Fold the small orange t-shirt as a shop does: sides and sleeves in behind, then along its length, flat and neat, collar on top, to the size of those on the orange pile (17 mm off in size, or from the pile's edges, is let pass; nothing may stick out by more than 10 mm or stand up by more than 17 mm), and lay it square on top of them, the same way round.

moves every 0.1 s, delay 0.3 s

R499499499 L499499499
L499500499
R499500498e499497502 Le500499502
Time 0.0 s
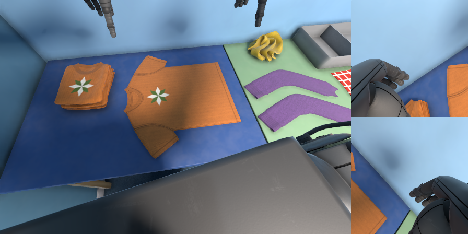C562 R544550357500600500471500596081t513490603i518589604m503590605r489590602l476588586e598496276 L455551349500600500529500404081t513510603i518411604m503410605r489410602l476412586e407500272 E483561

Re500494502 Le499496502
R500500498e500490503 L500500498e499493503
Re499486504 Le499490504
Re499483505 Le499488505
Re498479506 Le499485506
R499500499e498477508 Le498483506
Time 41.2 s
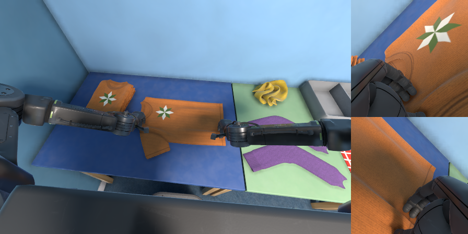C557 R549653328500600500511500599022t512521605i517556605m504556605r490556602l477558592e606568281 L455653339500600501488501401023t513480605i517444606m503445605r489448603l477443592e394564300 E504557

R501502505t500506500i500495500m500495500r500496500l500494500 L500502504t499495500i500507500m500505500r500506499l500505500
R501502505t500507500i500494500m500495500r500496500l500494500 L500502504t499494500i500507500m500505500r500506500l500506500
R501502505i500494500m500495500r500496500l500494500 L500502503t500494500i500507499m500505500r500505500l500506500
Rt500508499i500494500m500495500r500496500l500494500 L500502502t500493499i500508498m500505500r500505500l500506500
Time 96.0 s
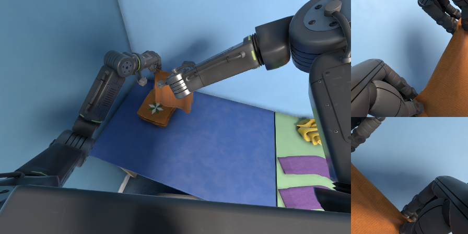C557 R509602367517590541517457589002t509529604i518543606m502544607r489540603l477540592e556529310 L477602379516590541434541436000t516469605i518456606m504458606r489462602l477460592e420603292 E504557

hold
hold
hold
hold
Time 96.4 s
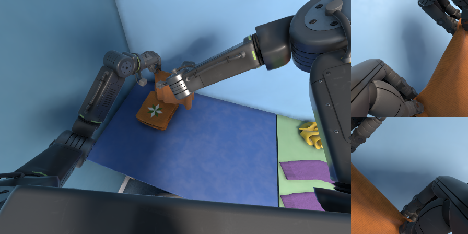C558 R508602366517590541517457589002t509529604i518543606m502544607r489540603l477540592e556529307 L477602378516590540434540436000t516469605i518456606m504458606r489462602l477460592e419604289 E504557

hold
hold
hold
hold
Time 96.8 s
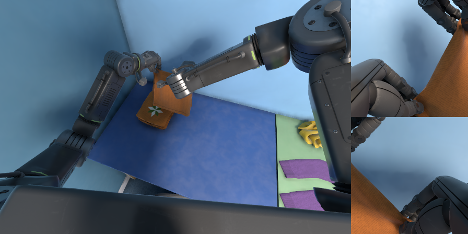C558 R509603367517590540517457589002t509529604i518543606m502544607r489540603l477540592e556529307 L477603378516590540434540436000t516469605i518455606m504458606r489462602l477460592e419603289 E504557

R499500502 L499500502
R497500506 L498500506
R495500508 L496499509
R494499509501500500500 L494499510501500500500
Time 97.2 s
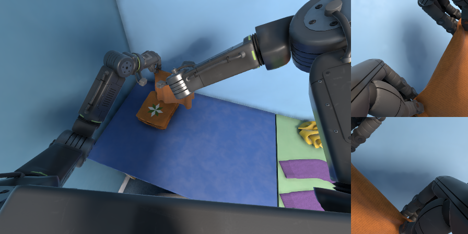C557 R509602367517590541517457589002t509529604i518543606m502544607r489540603l477540592e556529308 L477602378516590540434540436000t516469605i518456606m504458606r489462602l477460592e419603290 E504557

R494499510 L493499511
R494499512502500499500 L493499512502501499500
R494499513 L493499514
R493500514 L493499515
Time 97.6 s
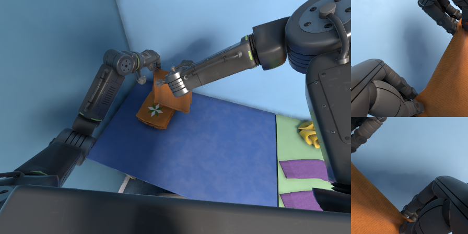C558 R507603369517590541517457589002t509529604i518543606m502544607r489540603l477540592e554530308 L476603381516590540434540436000t516469605i518456606m504458606r489462602l477460592e419602291 E504557

R493500515502500499500 L493499515502500500500
R493499515 L493499515502500500500
R493499515502499499500 L493499516502500499500
R494499516502499499500 L494499517502500499500
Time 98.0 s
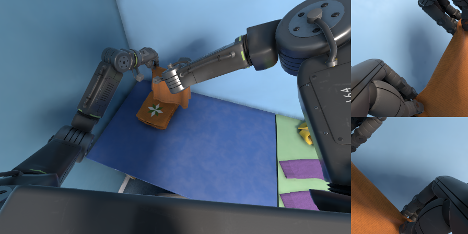C558 R505603374518589542516456588002t509529604i518543606m502544607r489540603l477540592e551533308 L474603386517589541434542437000t516469605i518455606m504458606r489462602l477460592e419600293 E504557

R494499517502499499500e492513502 L494499518502500499500
R495499518503500499500e493516502 L495499518503500499500
R495500518503500499500e494519502 L495500518
R496500518503500499500e494520502 L496500518503500499500
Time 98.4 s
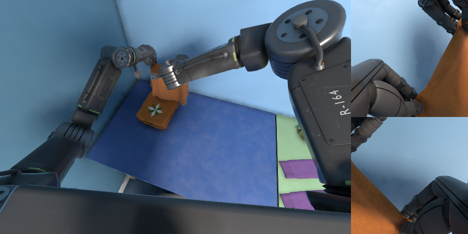C558 R503603379518588543515454588002t509529604i518543606m502544607r489540603l477540592e548535309 L472603391518588543434543438000t516469605i518455606m504458606r489462602l477460592e420598295 E504557

R496500517e494520502 L496500518503500499500
R497499518503499499500e493520502 L497500518503500499500
R497501518503499499500e493521501 L497500518503500499500
R498501519503499498500e494524501 L498501518503500499500
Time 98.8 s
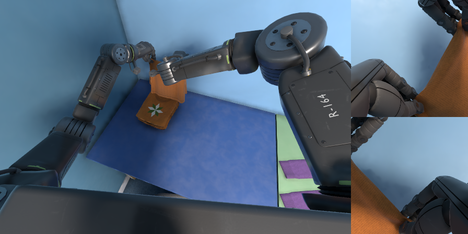C558 R501603385520587545515452586002t509529604i518543606m502544607r489540603l477540592e546540309 L470603397519587545435546440000t516469605i518455606m504458606r489462602l477460592e422596298 E504557

R499503519504499498500e493527500 L498502520504500499500e508491509
R500505520504499498500e492529499 L499504520504500499500e514489513
R501508520504499498500e490530498 L500507520504500499500
R501509519504499498500e488529497 L501509519504500499500
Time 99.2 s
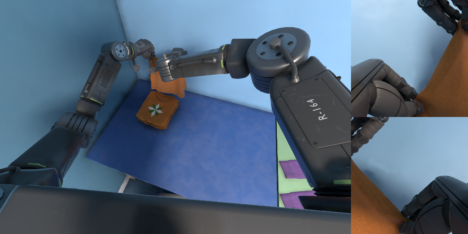C558 R500603391521586547513450585002t509529604i518543606m502544607r489540603l477540592e545547310 L469603403520586547435548441000t516469605i518455606m504458606r489462602l477460592e424593301 E504557

R501510515e488529497 L501510515
R502511511503499499500e491524496 L501511511
R502512507e492522496 L502511507502499500500
R503513504e492519497 L502512503
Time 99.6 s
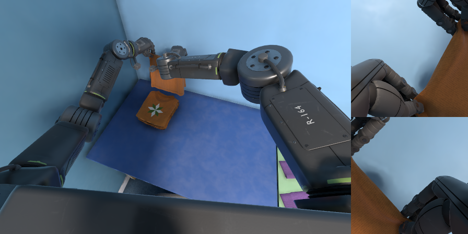C558 R499606398522584550511447584002t509529604i518543606m502544607r489540603l477540592e542555309 L469606410522584551435551443000t516469605i518455606m504458607r489462602l477460592e428590304 E504557

R502514502e493519496 L502513501
R502514500e493518496 L502514500
R502514500e494518495 L501514500500500500500
R502515499e493517495 L501514499
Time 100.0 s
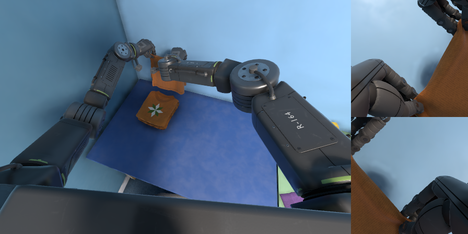C558 R500610400522583552510445583002t509529604i518543606m502544608r489540603l477540592e540561308 L469610413522583552436552444000t516469605i518455606m504458607r489462602l477460592e431590305 E504557

R502515499e492517495 L501514499
R502514499e491516495 L502514499
R501513498e491515495 L501513498
R501512498e492514495 L501512498
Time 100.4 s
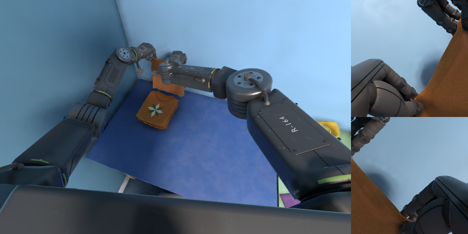C558 R500614401522582552510445583002t509529604i518543606m502544608r489540603l477540592e539566307 L469614414522582552436552444000t516469605i518455606m504458607r489462602l477460592e433590305 E504557

R501508498
L501504498
hold
hold
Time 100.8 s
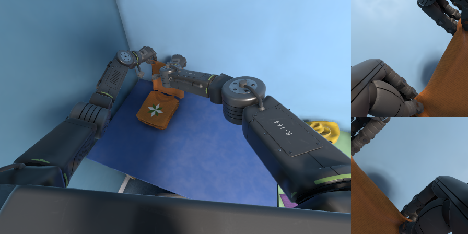C558 R500619401522583552510445583002t509529604i518543606m502544608r489540603l477540592e537570306 L469619414522583552436552444000t516469605i518455606m504458607r489462602l477460592e434590305 E504557

hold
hold
hold
R502499498 L501498497
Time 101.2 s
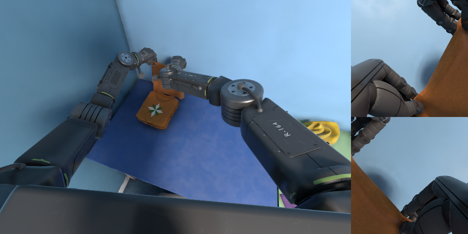C558 R500619401522582552510445583002t509529604i518543606m502544608r489540603l477540592e537570305 L469620414522583552436552444000t516469605i518455606m504458607r489462602l477460592e434590306 E504557

L501497497
hold
hold
hold
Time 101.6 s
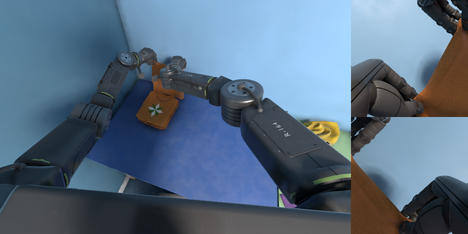C558 R500620401522582552510445583002t509529604i518543606m502544608r489540603l477540592e537570305 L469619414522583552436552444000t516469605i518455606m504458607r489462602l477460592e434590306 E504557

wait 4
R499499496 L499499496
R497500494 L497500494
R495502492e496507497 L495501492
R494503491e496509496 L493502491
R493503490e497511496 L493503490499500500500
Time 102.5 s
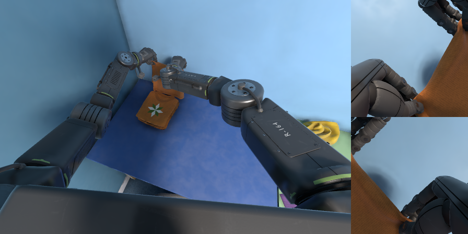C558 R500620401522582552510445583002t509529604i518543606m502544608r489540603l477540592e537570305 L469619413522583552436552444000t516469605i518455606m504458607r489462602l477460592e434590305 E504557

R494503490499500501500e497511497 L493504489
R494504488 L494504488
R496505487 L494504487
R496505486 L495504486499500501500
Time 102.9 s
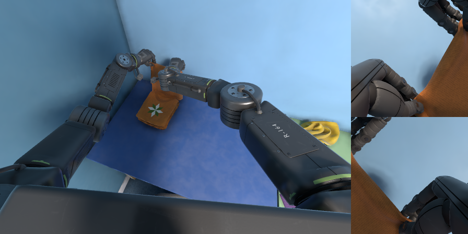C558 R498621399522582552510445583002t509529604i518543606m502544608r489540603l477540592e537573305 L467621411522583552436552443000t516469605i518455606m504458607r489462602l477460592e431593303 E504557

R496506485499500500500e503510497 L495505485
R495506485e503511495 L496506484
R495506484498499500500e503513496 L495507484499500501500
R495507484 L495507484498500501500
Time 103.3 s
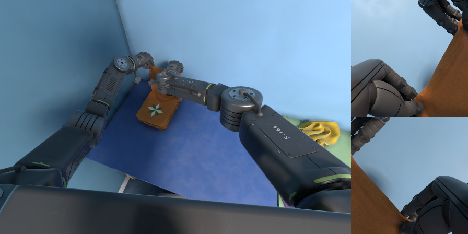C558 R496623396522583551511446583002t509529604i518543606m502544608r489540603l477540592e538575304 L465622408521583551436551443000t516469605i518455606m504458607r489462602l477460592e428596300 E504557

R495507483498499500500 L495507483
R495508483 L495507483
R495508483498499501500 L495507483498500500500
R495508483 L494508483
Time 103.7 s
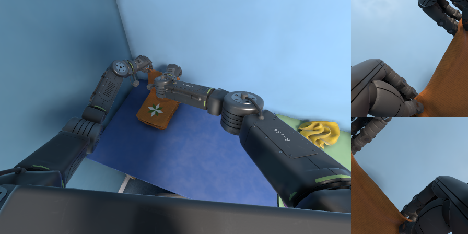C558 R494625391521584550510448585002t509529604i518543606m502544607r489540603l477540592e540579303 L463625404521584550435550442000t516469605i518455606m504458607r489462602l477460592e425599296 E504557

R495508483498499501500 L494509483498500501500
R495509483 L494509483
R495509483498500500500 L495508483499501501500
R495509483e500511494 L495508483
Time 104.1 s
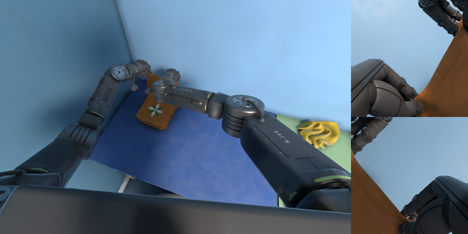C558 R492628387520585548509449586002t509529604i518543606m502544607r489540603l477540592e541581302 L461627399520585548435549441000t516469605i518455606m504458607r489462602l477460592e422602292 E504557

R495508483498500500500e500512493 L495508483498500501500
R495508483 L495508483
R496508484 L495509483498500501500
R496509484499500501500 L496508484
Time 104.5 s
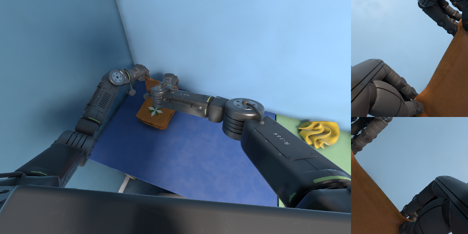C558 R490631382520586547509451587002t509529604i518543606m502544607r489540603l477540592e541584301 L459630394520586547434547441000t516469605i518455606m504458607r489462602l477460592e419605288 E504557

R496509484 L495509484
R496508484499499501500 L496508485499500500500
R497508485 L496508485
R497508485498499500500 L497507486498500500500
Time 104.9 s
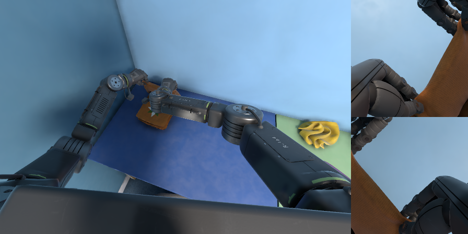C558 R488634377520587546509452587002t509529604i518543606m502544607r489540603l477540592e542587299 L457633390519587545434546440000t516469605i518455606m504458607r489462602l477460592e417606284 E504557

R497507486i496475486 L497507486
R497507487 L497507487499500501500
R497507488499500501500 L497507487499500501500
R497507488e498510493 L497506488
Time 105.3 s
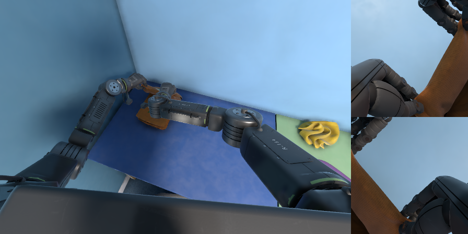C558 R487636373519588544509453588002t509529604i518543606m502544607r490540603l477540592e542589298 L456636385519588544434545439000t516469605i518455606m504458607r489462602l477460592e415608281 E504557

R497506489499500501500e498511493 L498506489
R498505490 L498505490499500500500
R498504491 L498504491
L499503493
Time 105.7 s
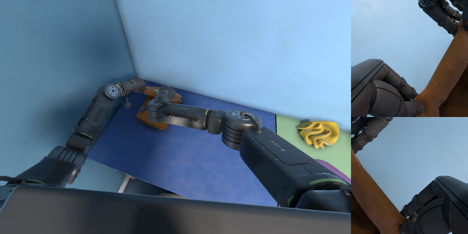C558 R486639370519588543509455589002t509529604i519543606m502544607r490540603l477540592e542591296 L455639382518588543434544439000t516469605i518455606m504458607r489462602l477460592e413609277 E504557

R500501496
hold
L501499499500500501500
hold
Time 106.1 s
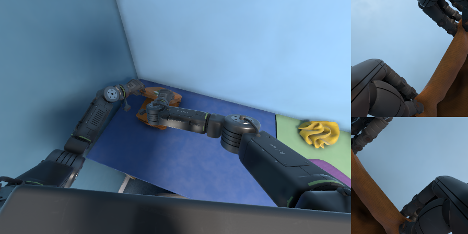C558 R485640367518588543509455589002t509529604i519543606m502544607r490540603l477540592e542593296 L454640380518589543434543439000t516469605i518455606m504458607r489462602l477460592e412610276 E504557

hold
R501499498
hold
hold
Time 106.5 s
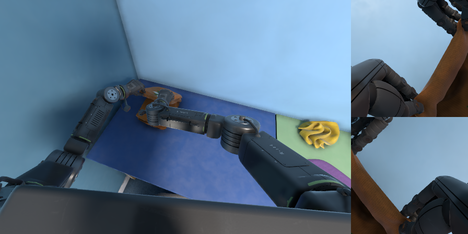C558 R485640367518589543509455589002t510529604i519543606m502544607r490540603l477540592e542593295 L454640380518589543434543439000t516469605i518455606m504458607r489462602l477460592e412610276 E504557

R501501497 L500500497
R500502495 L499502495
R499504493 L499504493
R499504491499500500500 L499505491499500500500
R498505490 L499505490
R498506489 L498506490
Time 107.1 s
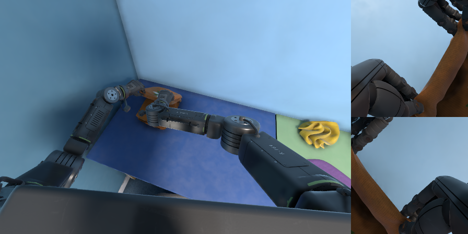C558 R485641366518588543509455589002t510529604i519543606m502544607r490540603l477540592e542593295 L454641379518589543434543439000t516469605i518455606m504458607r489462602l477460592e412610275 E504557

R498507489499499500500 L498506489
R498508488 L498507489
R498508488499499501500 L498508488499500501500
R498509487e499509492 L497509488
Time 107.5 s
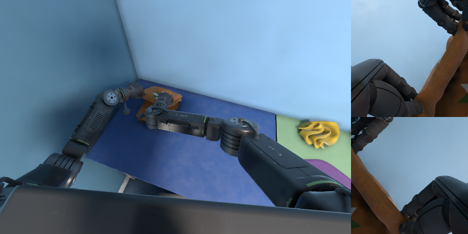C558 R484643364518589542509456589002t510529604i519543606m502544607r490540603l477540592e541594294 L453643376518589542434542438000t516469605i518455606m504458606r489462602l477460592e411610273 E504557

R497509487e498511490 L497509487
R497509486499500500500e497512489 L497509486499500500500
R497509486 L497509486
R497509486499499500500 L497510486499500501500
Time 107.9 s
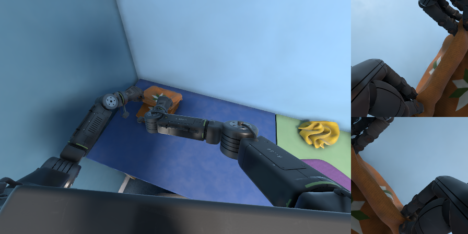C558 R483646360518589541508457590002t510529604i519543606m502544607r490540603l477540592e541597292 L452646373517590541433541438000t516469605i518455606m504458606r489462602l477460592e410611270 E504557

R497510486 L497510487499500501500
R497510486499499500500 L497510487
R497511486 L497510487
R497510487e496509490 L497510487499500500500
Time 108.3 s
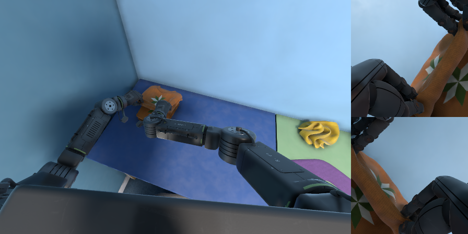C557 R481649356517590540508458590002t510529604i519543606m502544607r490540603l477540592e541600290 L451649369517590540433540437000t516469605i518455606m504458606r489462602l477460592e409612267 E504557

R498510487499500501500e497510489 L497510487
R498510487e497511488 L497509487
R498509487499499501500 L498509487499500501500
R498509488499499500500 L498509488
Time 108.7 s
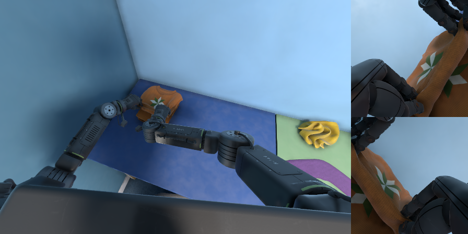C557 R480653353517590540508459591002t510529604i519543606m502544607r490540603l477540592e540602287 L449652365517590539433540437000t516469605i518455606m504458606r489462602l477460592e408612264 E504557

R497508489 L498508489499500501500
R498508489 L497508490
R498508490499500500500 L498508490
R498507490 L498507491499500500500
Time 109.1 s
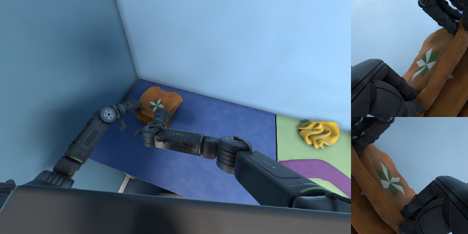C557 R479656349517591539507460591002t510529604i519543606m502543607r490540603l477540592e540605284 L449655362516591539433539437000t516469605i518455606m504458606r489462602l477460592e407613261 E504557

R498507491t508540477 L498507491
R498507492 L498507492
R499506494i496475486
R500505495
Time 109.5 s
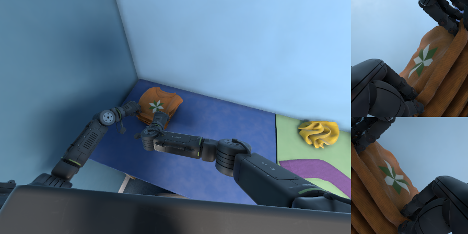C557 R478658347517591538507460591002t511529605i519544606m502543607r490538602l477540592e538606283 L448657360516591538433539436000t516469605i518455606m504458606r489462602l477460592e406613259 E504557

L500505497
hold
hold
hold
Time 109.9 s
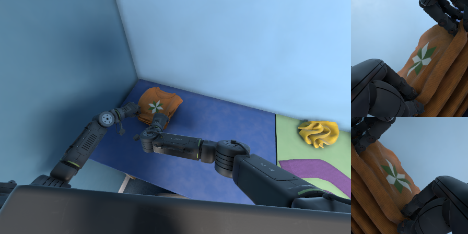C557 R478658346517591539507460591002t512530605i518545606m502544607r490538602l477540592e538606283 L447658359516591539433539436000t516469605i518456606m504458606r489462602l477460592e405613259 E504557

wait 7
R502500501 L501500499
R502496502 L501496500
R503491504e503501499 L501491502
R503487505500501501500e503504496 L502487503
R505483506e503505494 L503483505501500500500
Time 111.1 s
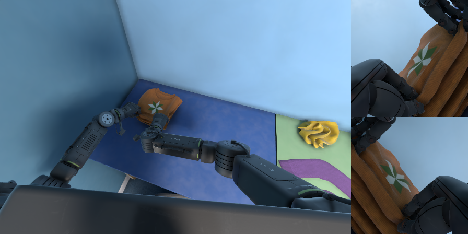C557 R478658346516591538507460591002t512530604i518545606m502543607r490538602l477540592e538606283 L447657359516591538433539436000t516469605i518456606m504458606r489462602l477460592e405613259 E504557

R505481507501501501500e502505494 L505481506
R506480509502501500500e501503496 L505480509
R506480510502501500500e501502498 L506480510
R507480513502502500500e501500501 L507479513501500500500
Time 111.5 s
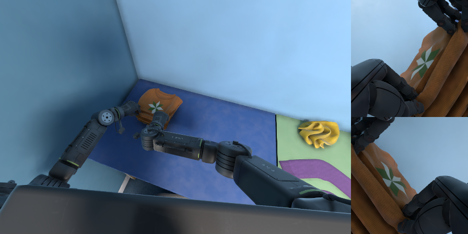C557 R479654347516591538508461592001t512530604i518545606m502543607r490538602l477540592e540608281 L448654360516591538433538436000t516469605i518456606m504458606r489462602l477460592e405612259 E504557

R508480514e501498503 L508479514
R509479516502501500500 L509479516502500500500
R509478517502501500500 L509478517502500499500
R510478518502501500500 L510478518
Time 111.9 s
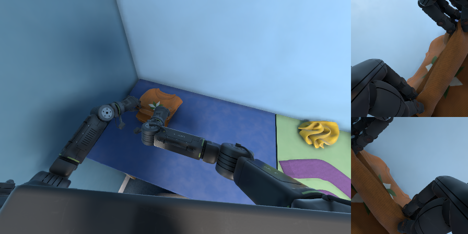C557 R480648351517591539509459591001t512530604i518545606m502544607r490538602l477540592e540608281 L449648363516591539433539437000t516469605i518456606m504458606r489462602l477460592e406612262 E504557

R510478519502501500500 L510477519502500499500
R511478520502501500500 L511477520
R511477520502501500500e505488514 L511477520502500500500
R511477519502502500500e505487514 L511477519
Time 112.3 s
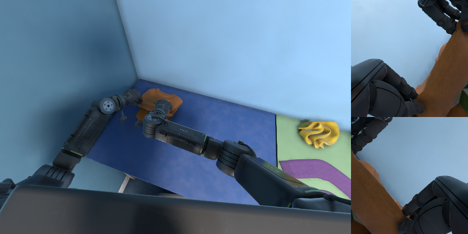C557 R483642356517590540510458590001t512530604i518545606m502544607r490538602l477540592e542606283 L452642369517590540433540437000t516469605i518456606m504458606r489462602l477460592e408611268 E504557

R511476518 L511476518502500500500
R511476516502501500500 L510476516
R510475514502501500500e502494506 L509475514
R509475511e499498502 L509475511
